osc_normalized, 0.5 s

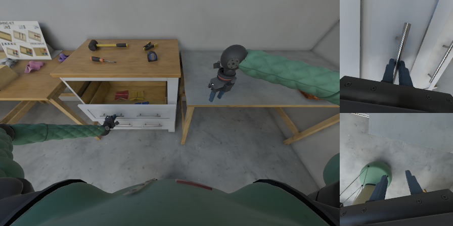R 552 -237 947, -1 0 -100, 42 -91 0, 44. L 756 524 490, 93 0 -38, -38 0 -93, 12. Base. Head 0 53. Camera 134 1 1371, 60 0 -80, 0 -100 0

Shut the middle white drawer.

[0.000, 0.000, 0.000, 0.000, 0.000, 0.000, 0.20, 0.200, 0.006, 0.000, 0.000, 0.000, 0.000, 0.85, 0.000, 0.000, 0.000, 0.000, 0.000]
